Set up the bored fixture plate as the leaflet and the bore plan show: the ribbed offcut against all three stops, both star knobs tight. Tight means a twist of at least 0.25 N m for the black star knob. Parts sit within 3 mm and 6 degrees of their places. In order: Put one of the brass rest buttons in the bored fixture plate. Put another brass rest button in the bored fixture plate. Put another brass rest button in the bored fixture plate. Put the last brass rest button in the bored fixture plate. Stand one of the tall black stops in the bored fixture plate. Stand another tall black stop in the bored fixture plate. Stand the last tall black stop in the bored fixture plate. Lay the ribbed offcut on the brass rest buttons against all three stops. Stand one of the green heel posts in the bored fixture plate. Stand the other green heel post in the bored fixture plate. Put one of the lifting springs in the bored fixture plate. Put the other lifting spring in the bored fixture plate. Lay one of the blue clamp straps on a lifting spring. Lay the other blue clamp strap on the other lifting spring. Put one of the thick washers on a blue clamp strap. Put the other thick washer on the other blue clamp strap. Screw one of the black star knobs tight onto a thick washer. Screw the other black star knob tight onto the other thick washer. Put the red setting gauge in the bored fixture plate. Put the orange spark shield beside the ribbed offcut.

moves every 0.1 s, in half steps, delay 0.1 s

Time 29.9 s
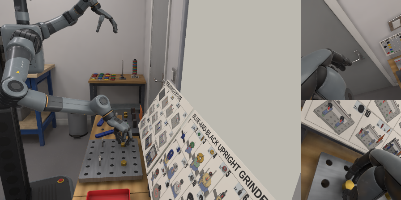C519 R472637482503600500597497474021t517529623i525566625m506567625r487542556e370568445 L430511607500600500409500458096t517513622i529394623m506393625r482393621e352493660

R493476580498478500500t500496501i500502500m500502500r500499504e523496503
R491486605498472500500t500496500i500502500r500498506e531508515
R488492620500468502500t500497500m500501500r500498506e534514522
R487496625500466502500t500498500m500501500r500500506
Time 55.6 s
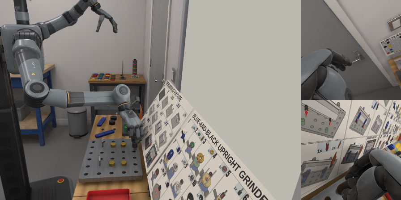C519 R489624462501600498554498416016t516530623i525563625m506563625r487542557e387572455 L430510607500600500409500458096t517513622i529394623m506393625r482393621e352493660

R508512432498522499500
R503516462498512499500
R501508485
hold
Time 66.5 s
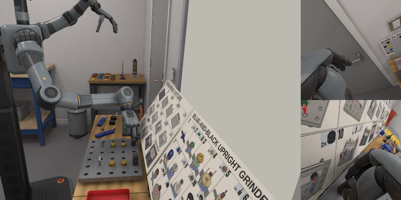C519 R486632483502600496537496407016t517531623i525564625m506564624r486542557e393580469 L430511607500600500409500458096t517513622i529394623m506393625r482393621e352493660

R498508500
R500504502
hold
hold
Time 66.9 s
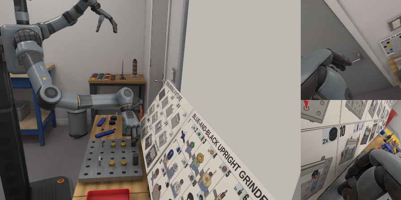C519 R486633483502600496537496407016t517531623i525564625m506564624r486542557e393580469 L430510607500600500409500458096t517513622i529394623m506393625r482393621e352493660

hold
Rt500507498i500495498m500496498
Rt500499500i500499500m500499500
R498500500i500501500m500501500
R498496500t500499500i500502500m500502500
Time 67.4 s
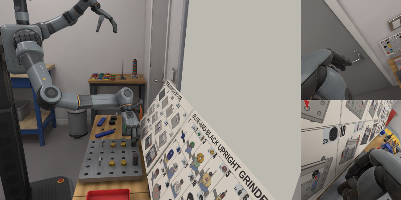C519 R486633483502600496537496407018t517530623i525565625m506565624r486542557e393580469 L430511607500600500409500458096t517513622i529394623m506393625r482393621e352493660

R500478500t500498500i500502500m500502500
R499456504500498500500t500497500i500503500m500502500
R494448524500490500500t500496500i500503500m500504500
R490454550500478500500i500503500r500500501e500492490
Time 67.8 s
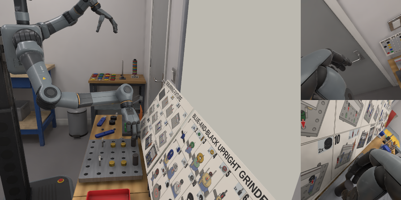C519 R485627485502600497539496408024t517528623i525568625m506568625r486542557e393580468 L430511607500600500409500458096t517513622i529394623m506393625r482393621e352493660

R484472584500464500500m500502500r500499505e499496494
R478492612500452502500t500498501r500498506e499502504
R478500627502446501500t500498501r500498507e503506512
R483496630502446501500r500499505e510504516
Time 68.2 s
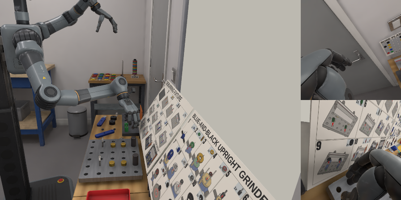C519 R482622504502600497564496423029t517525623i526570625m506571625r487541562e392579467 L430510607500600500409500458096t517513622i529394623m506393625r482393621e352493660

R484492629502446501500t500499500r500500504e518502522
R486492627502446501500e523500527
R488496627500446502500e527500533
R491500630500444502500e530500538
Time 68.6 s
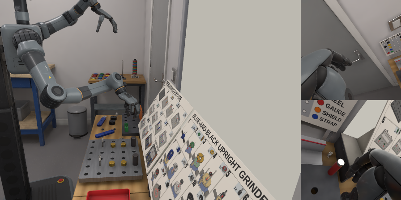C519 R478621532502600499589497455031t516523623i526570625m506571625r487540566e396580472 L430511607500600500409500458096t517513622i529394623m506393625r482393621e352493660

R493506629503444503500e531498544
R495510629503446503500e530496548
R493508629502446501500e532494554
R492506628502446501500e532492556
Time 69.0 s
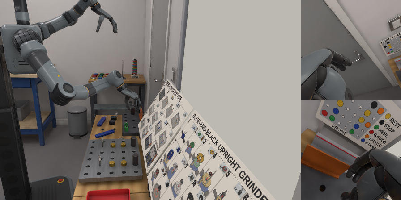C519 R477622560501600499600499495031t516523623i526570625m506571625r487540566e403579482 L430510607500600500409500458096t517513622i529394623m506393625r482393621e352493660

R491504622502448501500e530490556
R492504609500452502500
R493512582500464500500
R496520552502478500500
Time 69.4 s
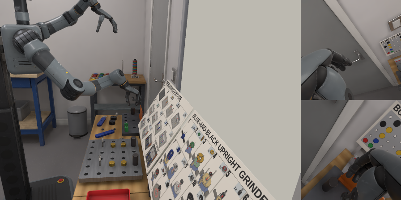C519 R475624587500600499594500534031t516523623i526570625m506571625r487540566e411577497 L430511607500600500409500458096t517513622i529394623m506393625r482393621e352493660

R497516523502490501500
hold
R501500498502500500500
hold
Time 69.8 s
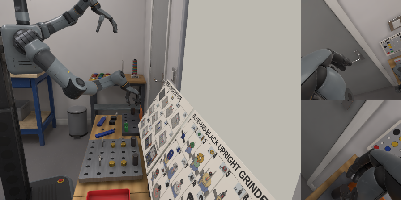C519 R475626590500600500592500538031t516523623i526570625m506571625r487540566e411577499 L430510607500600500409500458096t517513622i529394623m506393625r482393621e352493660

hold
R500518500
R500538498
R500544498
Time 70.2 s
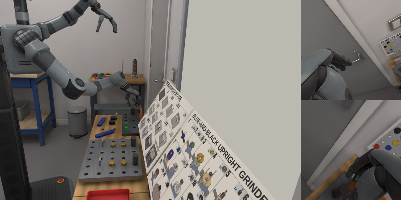C519 R475628590500600500592500538031t516523623i526570625m506571625r487540566e410577499 L430511607500600500409500458096t517513622i529394623m506393625r482393621e352493660

R500538498
R498522500
R498508500
hold
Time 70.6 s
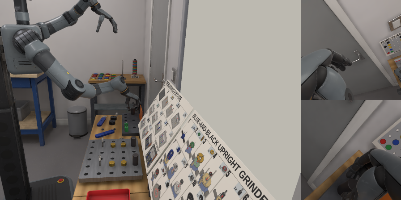C519 R475635590500600500593500538031t516523623i526570625m506571625r487540566e409579500 L430511607500600500409500458096t517513622i529394623m506393625r482393621e352493660

R500500498
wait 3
R502500500
hold
hold
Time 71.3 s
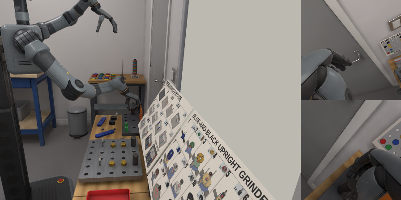C519 R475635590500600500593500538031t516523623i526570625m506571625r487540566e409579500 L430511607500600500409500458096t517513622i529394623m506393625r482393621e352493660

hold
Rt500505500i499494500m500494500
Rt500511500i499490500m500489500
Rt501504499i500498499m500498499
Rt500499500i500498500m500499500
Rt501505499i500496499m500497499
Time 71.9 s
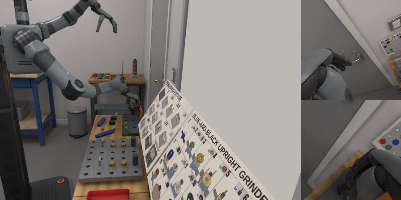C519 R475635590500600500593500538021t517528624i525565625m506565624r487540566e409579500 L430511607500600500409500458096t517513622i529394623m506393625r482393621e352493660

Rt501512497i499492498m500492498r500500497
Rt502516496i499491498m500491497
Rt501513497i499493498m500494498r500500497
Rr500500497
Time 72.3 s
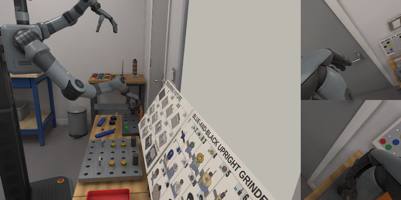C519 R475635590500600500593500538017t517529623i525563624m506563624r487540564e409579500 L430511607500600500409500458096t517513622i529394623m506393625r482393621e352493660

Rr500500497
R500490498r500500497
R500476498
R500462500t501513496m500494497r500501497
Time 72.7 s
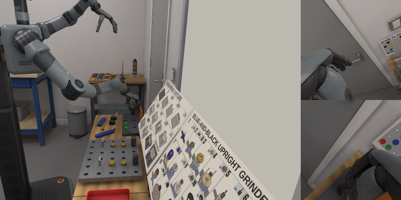C519 R475635590500600500593500538017t517529624i525563625m506563625r487540561e409579500 L430511607500600500409500458096t517513622i529394623m506393625r482393621e352493660

R500454500t501515496i499492498m500493497
R500458482500504498500t502517495m500492497r500501498e509488479
R499468453500508498500i499491497r500501498
R498476418500512500500
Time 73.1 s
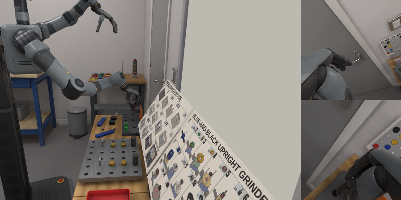C519 R475626588501600500593499537017t517530623i525563625m506563624r487541558e410577497 L430511607500600500409500458096t517513622i529394623m506393625r482393621e352493660

R499480389500516500500r500501499
R500482372500520500500
R499482369500520500500
R499482369500520498500e462476404
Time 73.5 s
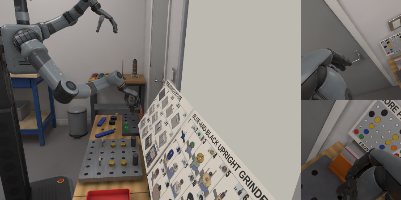C519 R475622566501600501597499526016t517530623i525562625m506563625r486543556e405577479 L430511607500600499409500458096t517513622i529394623m506393625r482393621e352493660

R497484369500522498500e459470407
R496488367500522500500e454468414
R494494368498522500500e449464420
R494498366498520499500
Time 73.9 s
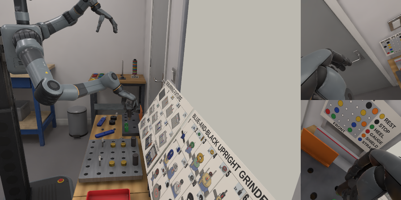C519 R474619538502600501599498510016t517530623i525562625m506563625r486543556e395571459 L430511607500600499409500458096t517513622i529394623m506393625r482393621e352493660

R492502366500520498500
R491508372500520498500
R491514381498520499500
R495522402498516500500
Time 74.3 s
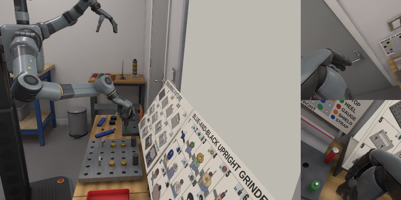C519 R472620509503600501600497495016t517530623i525562625m506563625r486543556e382563445 L430511607500600500409500458096t517513622i529394623m506393625r482393621e352493660

R496530435500510500500e473488484
R498528466
R499514486498502500500
hold
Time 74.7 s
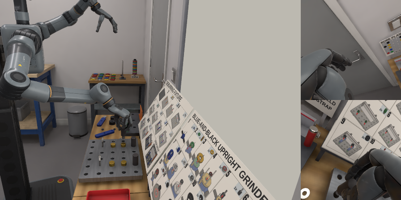C519 R471626493503600500599497487016t517530623i525562625m506563625r486543556e375560441 L430510607500600500409500458096t517513622i529394623m506393625r482393621e352493660

hold
hold
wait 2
R499498502
hold
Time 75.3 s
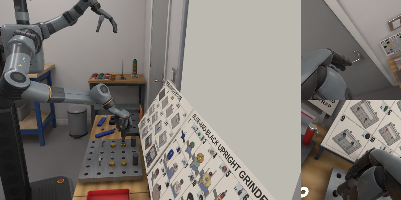C519 R471626493503600500599497486016t517530623i525562625m506563625r486543556e375560441 L430511607500600500409500458096t517513622i529394623m506393625r482393621e352493660

hold
hold
R500500500
R500504500
R500508502500500502500
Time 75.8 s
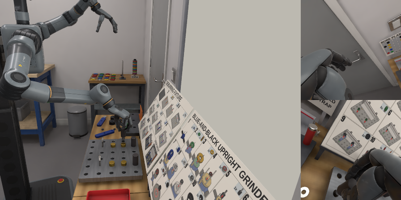C519 R471627493503600499599497486016t517530623i525562625m506563625r486543556e375560441 L430511607500600500409500458096t517513622i529394623m506393625r482393621e352493660

R500508502
R500508500
R500508500
R500508500
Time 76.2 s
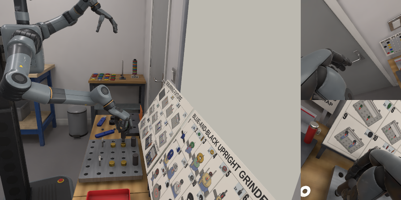C519 R471629493502600500599498486016t517530623i525562625m506563625r486543556e375561441 L430511607500600500409500458096t517513622i529394623m506393625r482393621e352493660

R498508500
R498508500
R500508500
R500508500
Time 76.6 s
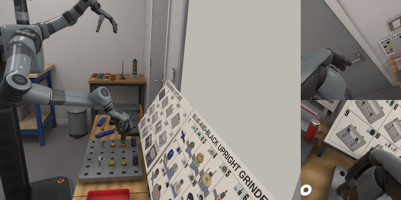C519 R471631493502600500599498486016t517530623i525562625m506563625r486543556e375562442 L430511607500600500409500458096t517513622i529394623m506393625r482393621e352493660

R498508500
R498508500
R500508500
R500506500
